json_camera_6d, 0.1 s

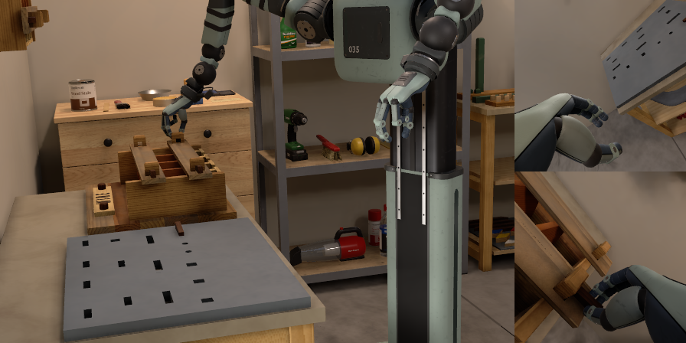R -243 -108 2246, 3 98 21, -97 7 -22, 7, tips 13 28 104, 20 48 105, 5 48 105, -9 36 47. L 258 -70 1415, 5 97 22, 84 -16 51, 35, tips 13 -16 104, 20 -63 105, 5 -63 105, -8 -34 55. Base. Camera 540, -5 -97 -23
{"right": {"position": [-0.243, -0.108, 2.246], "rotation": [0.228, 0.201, -0.952, -0.973, 0.075, -0.218], "gripper": 0.007, "thumb": [0.013, 0.028, 0.104], "index": [0.020, 0.048, 0.105], "middle": [0.005, 0.048, 0.105], "ring": [-0.009, 0.036, 0.047]}, "left": {"position": [0.258, -0.070, 1.415], "rotation": [-0.533, -0.165, 0.830, 0.845, -0.160, 0.510], "gripper": 0.035, "thumb": [0.013, -0.016, 0.104], "index": [0.020, -0.063, 0.105], "middle": [0.005, -0.063, 0.105], "ring": [-0.008, -0.034, 0.055]}, "base": [0.000, 0.000, 0.000]}

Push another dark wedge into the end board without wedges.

{"right": {"position": [-0.241, -0.106, 2.240], "rotation": [0.212, 0.188, -0.959, -0.976, 0.079, -0.201], "gripper": 0.000, "thumb": [0.014, 0.040, 0.100], "index": [0.019, 0.042, 0.103], "middle": [0.005, 0.043, 0.103], "ring": [-0.009, 0.036, 0.048]}, "left": {"position": [0.258, -0.070, 1.415], "rotation": [-0.533, -0.167, 0.830, 0.845, -0.159, 0.511], "gripper": 0.034, "thumb": [0.013, -0.016, 0.104], "index": [0.020, -0.062, 0.105], "middle": [0.005, -0.063, 0.105], "ring": [-0.008, -0.034, 0.055]}, "base": [0.000, 0.000, 0.000]}
